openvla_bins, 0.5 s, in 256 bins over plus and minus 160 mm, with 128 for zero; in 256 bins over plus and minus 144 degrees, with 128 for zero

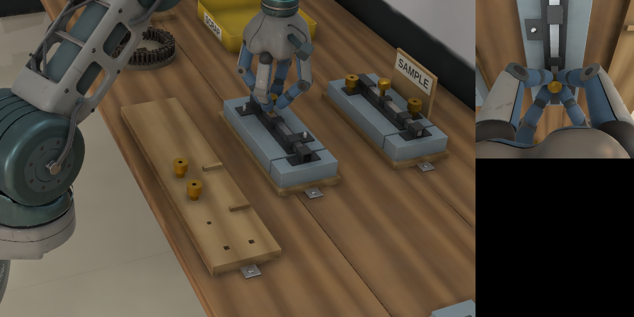R 57 -102 1327, -5 82 58, -92 -26 28, 15, tips 0 -17 156, 17 0 156, 0 17 156, -17 0 156. Base. Camera 730, 3 -82 -57

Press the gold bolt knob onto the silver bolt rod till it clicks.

132 133 120 128 128 128 1 128 128 128 128 128 128 128 128 128 128 128 128 128 128 128
